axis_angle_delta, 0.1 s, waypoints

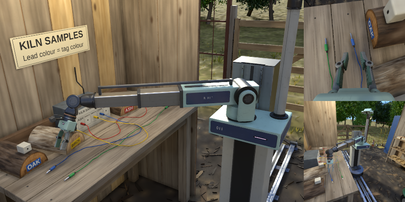R 667 -685 960, 52 -4 -85, -7 -100 0, 34. Base. Camera 1427 409 1680, -76 -53 -37, -56 83 -4

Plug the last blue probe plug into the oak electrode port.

position: 2.0 -0.5 -1.6; rotation: 0.00 0.01 1.00 12.2
base: 0.0 0.0 0.0
